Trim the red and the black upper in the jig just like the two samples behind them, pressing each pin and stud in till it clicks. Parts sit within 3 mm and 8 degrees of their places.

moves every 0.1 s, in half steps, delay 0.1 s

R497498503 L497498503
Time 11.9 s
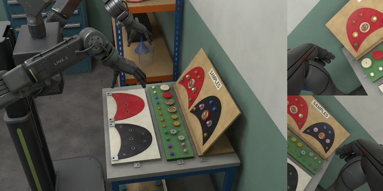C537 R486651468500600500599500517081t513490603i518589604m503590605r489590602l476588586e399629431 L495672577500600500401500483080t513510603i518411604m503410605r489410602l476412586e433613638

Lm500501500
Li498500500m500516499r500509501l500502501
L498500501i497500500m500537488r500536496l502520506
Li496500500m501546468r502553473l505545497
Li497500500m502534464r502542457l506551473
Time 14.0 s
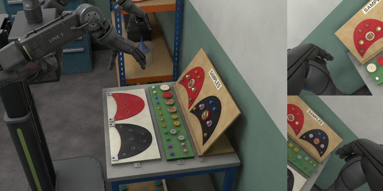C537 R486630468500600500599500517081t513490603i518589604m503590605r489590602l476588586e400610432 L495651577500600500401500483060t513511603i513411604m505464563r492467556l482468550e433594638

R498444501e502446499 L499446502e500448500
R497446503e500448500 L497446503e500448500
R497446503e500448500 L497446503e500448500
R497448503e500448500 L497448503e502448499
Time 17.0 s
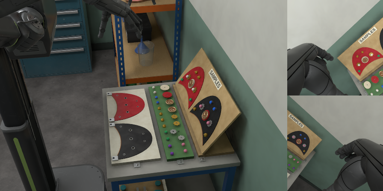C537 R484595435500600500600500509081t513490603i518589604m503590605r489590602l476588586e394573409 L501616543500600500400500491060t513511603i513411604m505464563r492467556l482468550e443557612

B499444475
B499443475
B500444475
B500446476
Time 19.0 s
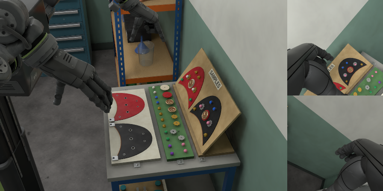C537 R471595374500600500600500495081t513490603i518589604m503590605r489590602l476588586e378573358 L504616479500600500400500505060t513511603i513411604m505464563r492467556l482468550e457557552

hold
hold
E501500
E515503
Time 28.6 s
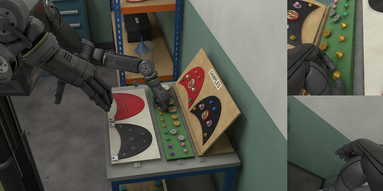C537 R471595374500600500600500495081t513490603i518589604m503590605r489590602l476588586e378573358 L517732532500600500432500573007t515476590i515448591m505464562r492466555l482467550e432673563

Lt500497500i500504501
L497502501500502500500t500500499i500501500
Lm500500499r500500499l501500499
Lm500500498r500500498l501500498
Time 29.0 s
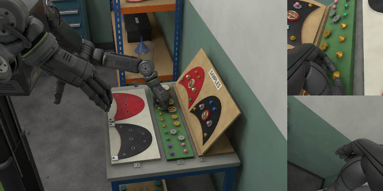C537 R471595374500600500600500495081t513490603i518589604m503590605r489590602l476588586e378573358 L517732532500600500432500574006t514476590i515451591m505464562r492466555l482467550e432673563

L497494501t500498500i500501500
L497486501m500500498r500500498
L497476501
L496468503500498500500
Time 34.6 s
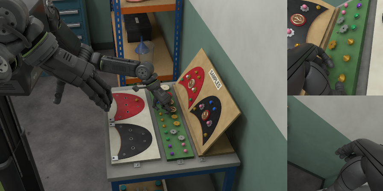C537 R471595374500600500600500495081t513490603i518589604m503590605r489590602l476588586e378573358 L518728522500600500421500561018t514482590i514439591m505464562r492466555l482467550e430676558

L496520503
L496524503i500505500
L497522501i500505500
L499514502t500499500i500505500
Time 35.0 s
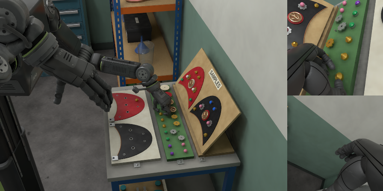C537 R471595374500600500600500495081t513490603i518589604m503590605r489590602l476588586e378573358 L518731522500600500421500561011t514478590i514444591m505464562r492466555l482467550e430676557

Lt500498500i500505500
Lt500497500i500505500
Lt500496500i500504501
Lt500498501i500502501
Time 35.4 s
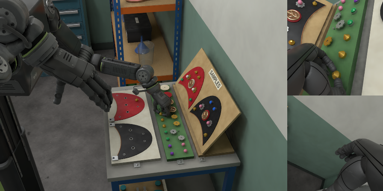C537 R471595374500600500600500495081t513490603i518589604m503590605r489590602l476588586e378573358 L518732522500600500421500561005t514475590i515450591m505464562r492466555l482467550e430676557

Lt500500499i500501500m500500499r500500499
Lm500500498r500500498l501500499
L497502501
L497494501t501498500i500501500l500500498
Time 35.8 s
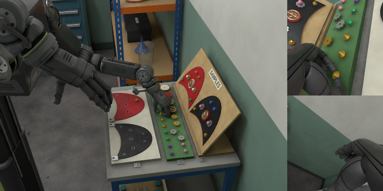C537 R471595374500600500600500495081t513490603i518589604m503590605r489590602l476588586e378573358 L518732522500600500421500561006t514476590i515451591m505464560r492466554l482467549e430676557

L497486501
L497476501
L496468503e496500503
L493462505500498500500
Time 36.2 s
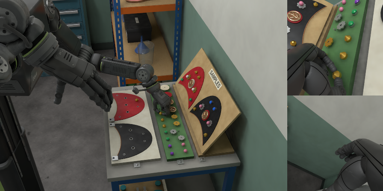C537 R471595374500600500600500495081t513490603i518589604m503590605r489590602l476588586e378573358 L518730522500600500421500561005t515475591i515450592m505464560r492466553l482467547e430676558

L481458511500496500500
L462458524500494500500i500502499m500500499r500499499
L438464536500494500500
L416478548500494500500
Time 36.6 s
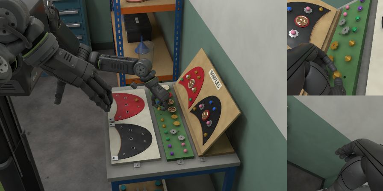C537 R471595374500600500600500495081t513490603i518589604m503590605r489590602l476588586e378573358 L514723524500600500419500559005t515475591i515450592m505464560r492466553l482467547e424676562

L404492555500494500500
L405508554500494500500
L416522548499494502500
L439534535499494502500
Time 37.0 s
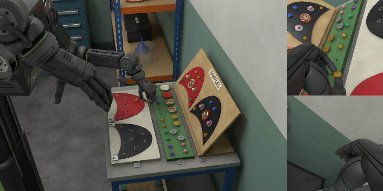C537 R471595374500600500600500495081t513490603i518589604m503590605r489590602l476588586e378573358 L497722534501600500417500556005t515475591i515451591m505464559r492465553l482467547e408673571

L463540522
L481530511
L494516504500498500500
hold
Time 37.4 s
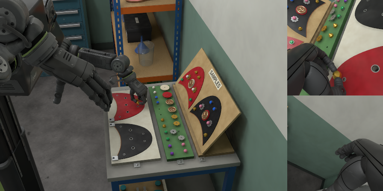C537 R471595374500600500600500495081t513490603i518589604m503590605r489590602l476588586e378573358 L492728537500600500416500554005t515475591i515451591m505464559r492465553l482467547e404672572

hold
hold
L497500501t499498499
L497502501
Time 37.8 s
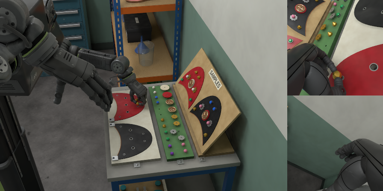C537 R471595374500600500600500495081t513490603i518589604m503590605r489590602l476588586e378573358 L492728537500600500416500554005t515475591i515451591m505464559r492465553l482467547e404673571

L497506501
L497508501
L497510501
L499510502
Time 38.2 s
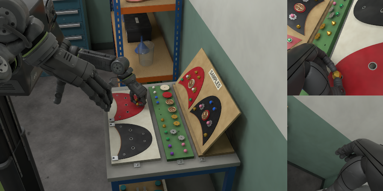C537 R471595374500600500600500495081t513490603i518589604m503590605r489590602l476588586e378573358 L492729537500600500416500554005t514475590i515451591m505464559r492465553l482467547e404673571

hold
hold
hold
hold
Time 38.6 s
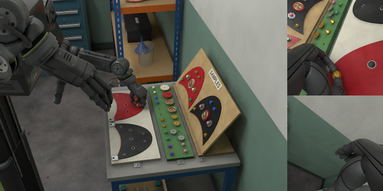C537 R471595374500600500600500495081t513490603i518589604m503590605r489590602l476588586e378573358 L492730537500600500416500554005t514475590i515451591m505464559r492465553l482467547e404673571

Lt500499500i500501500
L497498501t500500501i500501500
Lt500501500i500499500
Lt500502500i500498500
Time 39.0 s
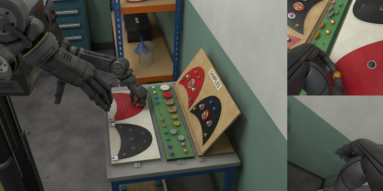C537 R471595374500600500600500495081t513490603i518589604m503590605r489590602l476588586e378573358 L492730537500600500416500554006t514476591i515450592m505464559r492465553l482467547e404673571

L497498501t500502499i500497499
L498496499t500503500i500497500
L498488499t499507500i498491500m500500501r500500501l500500501
L500478500t500505500m500500502r500500502
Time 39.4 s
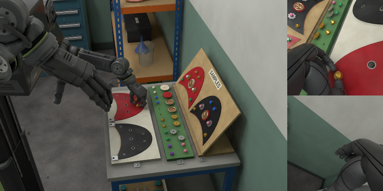C537 R471595374500600500600500495081t513490603i518589604m503590605r489590602l476588586e378573358 L492729537500600500416500554013t514480591i515445592m505464559r492465553l482467548e404673571

L503466495500506500500i499494500m500500502l500500501
L510458485500512500500m500500502l501500501e517496506
L526460461500516500500r500501501l501500501
L542466436500516500500
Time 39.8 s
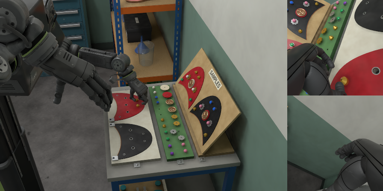C537 R471595374500600500600500495081t513490603i518589604m503590605r489590602l476588586e378573358 L495723533500600500419500559018t514483591i514439592m505464562r492466555l482467549e406672572

L555478415500516500500l500500501
L563488404500516500500
L566494397500516500500
L567496395498518499500
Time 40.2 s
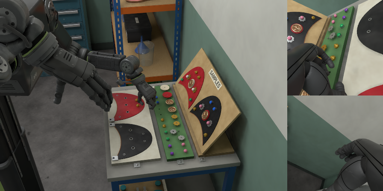C537 R471595374500600500600500495081t513490603i518589604m503590605r489590602l476588586e378573358 L506721516499600500425499567019t514483591i514439592m505464562r492466555l482467550e420676563

L567498395498518499500
L565500398498516499500
L562510406501516498500
L555520415501516498500
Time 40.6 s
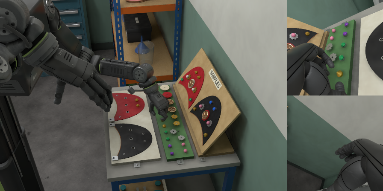C537 R471595374500600500600500494081t513490603i518589604m503590605r489590602l476588586e378573358 L516721501499600500432500573019t514483591i514439592m505464562r492466555l482467550e435677551

L539532439501516498500
L522536464498516499500
L507528486
L502514496
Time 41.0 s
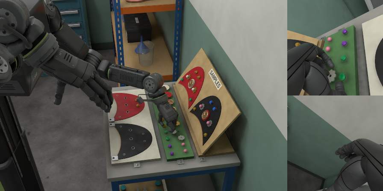C537 R471595374500600500600500495081t513490603i518589604m503590605r489590602l476588586e378573358 L522727492499600500439500579019t514483591i514439592m505464562r492466555l482467550e442675543

hold
hold
hold
L497510501t500497500i500503500
L497520501t501495500i501505500
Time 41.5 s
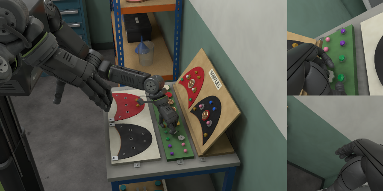C537 R471595374500600500600500495081t513490603i518589604m503590605r489590602l476588586e378573358 L522728492500600500439500579018t514483591i514439592m505464562r492466555l482467550e443675542

L496524503i501505500
L498522504t500497500i501505500
Lt500498500i501505500
L499506502t500498500i500505500
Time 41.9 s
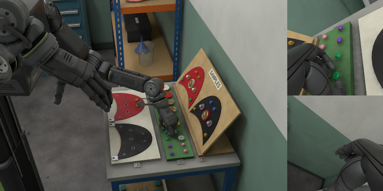C537 R471595374500600500600500495081t513490603i518589604m503590605r489590602l476588586e378573358 L522732492500600500439500579009t515477591i515446592m505464562r492466555l482467550e443675541

Lt500497500i500505500
Lt500497500i500505500
Lt500497500i501505500
Lt500500499i500501499
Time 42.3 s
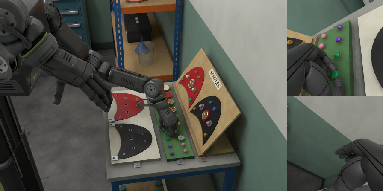C537 R471595374500600500600500495081t513490603i518589604m503590605r489590602l476588586e378573358 L522732492500600500439500579005t515475591i515451592m505464562r492466555l482467550e443675541

Li500500499m500500499r500500499l500500499
Lm500500498r500500498l500500498
L497494501t500499500i500501500
L497486501
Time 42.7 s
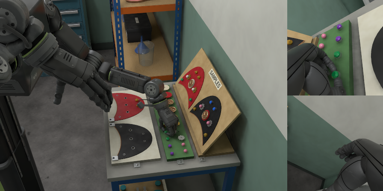C537 R471595374500600500600500495081t513490603i518589604m503590605r489590602l476588586e378573358 L522732492500600500439500579006t514476590i515451591m505464561r492466554l482467548e443675541

L497476501
L496468503
L490458511
L482452523
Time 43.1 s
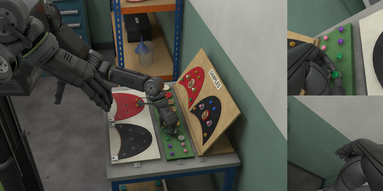C537 R471595374500600500600500495081t513490603i518589604m503590605r489590602l476588586e378573358 L522728492500600500439500579005t514475590i515451591m505464560r492466553l482467548e442675543

L463456549
L442466574
L423480594500502500500e422504582
L413490604
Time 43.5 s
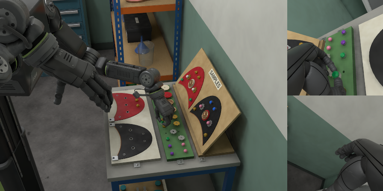C537 R471595374500600500600500495081t513490603i518589604m503590605r489590602l476588586e378573358 L515721500500600500439500579005t514475590i515451591m505464560r492466553l482467548e434676554

L409496609t500498499m500500499r500499499
L408500611
L408500611
L409500609
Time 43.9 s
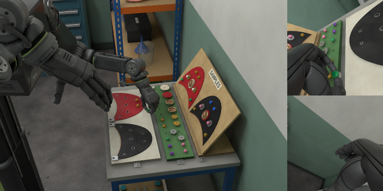C537 R471595374500600500600500495081t513490603i518589604m503590605r489590602l476588586e378573358 L500721519501600500439501579005t515475590i515450591m505464559r492466553l482467548e417673570

L409500609
L411500610
L411500610e412432566
L411502610
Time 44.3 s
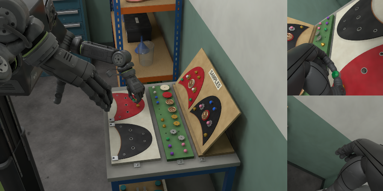C537 R471595374500600500600500495081t513490603i518589604m503590605r489590602l476588586e378573358 L484721537501600500439501579005t515475590i515450592m505464559r492466552l482467548e402662583

L414510603
L423522594
L443536570
L462542546
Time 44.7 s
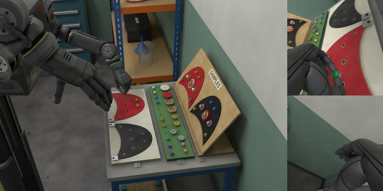C537 R471595374500600500600500495081t513490603i518589604m503590605r489590602l476588586e378573358 L470723554500600499439501580005t515475590i515450592m505464559r492466552l482467548e390653589

L480534523
hold
hold
hold
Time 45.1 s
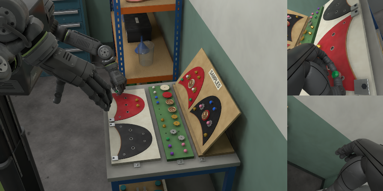C537 R471595374500600500600500495081t513490603i518589604m503590605r489590602l476588586e378573358 L467728559500600500439500580005t515475590i515450592m505464559r492466552l482467548e389653589

hold
L500502500500494500500
L500504500500490500500
L498506499
L498508499t501500500i500503499
